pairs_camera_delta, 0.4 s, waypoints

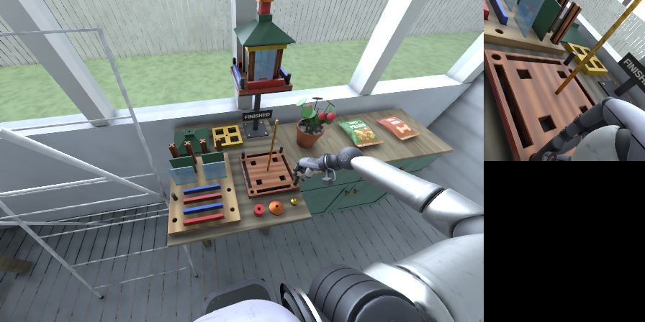R 217 65 683, -17 71 68, -66 -60 46, 2, tips 13 29 104, 13 49 105, 6 38 53, -9 36 47. Base. Head -15 51. Camera 1440, 0 -63 -78

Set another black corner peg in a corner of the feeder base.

position x=+0 y=+0 z=-1 rotation rx=-0.1 ry=+0.0 rz=-0.1 grip=+4 thumb thumb_x=+0 thumb_y=-3 thumb_z=+0 index index_x=-1 index_y=+3 index_z=+0 middle middle_x=+0 middle_y=+0 middle_z=+0 ring ring_x=+0 ring_y=+0 ring_z=+1 | base forward=+0 left=+0 turn_left=+0.0
